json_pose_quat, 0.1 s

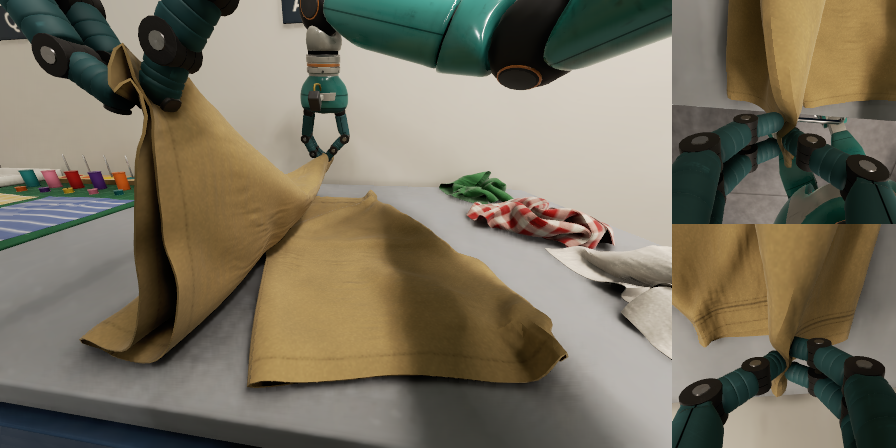R 676 -158 871, 24 -7 -97, 41 91 4, 0, tips 0 -6 143, 12 7 145, -12 7 145. L 339 25 946, 0 0 -100, -39 -92 1, 0, tips 0 5 142, 12 -9 145, -12 -9 145. Base. Head -17 23. Camera 181 -28 923, 88 -27 -39, -30 -96 0
{"right": {"position": [0.676, -0.158, 0.871], "rotation": [0.126, 0.210, 0.969, -0.009], "gripper": 0.000, "thumb": [0.000, -0.006, 0.143], "index": [0.012, 0.007, 0.145], "middle": [-0.012, 0.007, 0.145]}, "left": {"position": [0.339, 0.025, 0.946], "rotation": [0.003, 0.980, -0.198, -0.002], "gripper": 0.000, "thumb": [0.000, 0.005, 0.142], "index": [0.012, -0.009, 0.145], "middle": [-0.012, -0.009, 0.145]}, "base": [0.000, 0.000, 0.000], "head": [-0.301, 0.400]}

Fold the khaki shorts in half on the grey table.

{"right": {"position": [0.677, -0.158, 0.871], "thumb": [0.000, 0.000, 0.140], "index": [0.012, 0.001, 0.143], "middle": [-0.012, 0.001, 0.143]}, "left": {"thumb": [0.000, -0.013, 0.131], "index": [0.012, 0.008, 0.137], "middle": [-0.012, 0.008, 0.137]}, "base": [-0.012, -0.030, 0.020]}
